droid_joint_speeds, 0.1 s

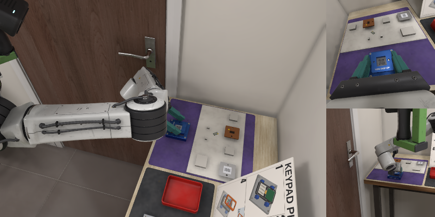R joints 41 93 -115 105 -139 95 126, 853 -105 44, 48 -64 -60, -80 -60 0, 60. Torso joints 358. Base. Camera 423 -547 829, 41 52 -75, 79 -62 0

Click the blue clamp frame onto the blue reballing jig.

[0.00, 0.00, 0.00, 0.00, 0.00, 0.00, 0.00, 0.26, 0.000, 0.000, 0.000, 0.00]
